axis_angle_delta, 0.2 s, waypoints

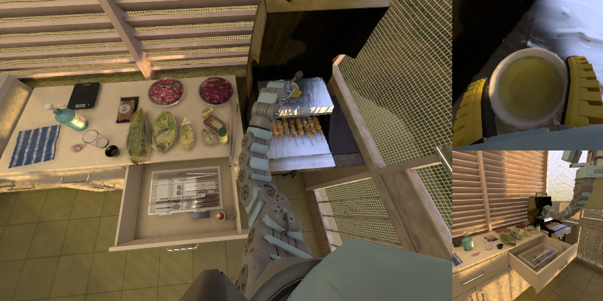R 403 -716 991, -2 -82 -57, -100 2 0, 83. Base. Camera 257 -42 1618, 24 -27 -93, -75 -67 0

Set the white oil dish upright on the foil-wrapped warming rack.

position: -1.1 -1.2 -0.8; rotation: 0.00 0.05 -1.00 1.0; gripper: 5.7
base: 0.0 0.0 0.0
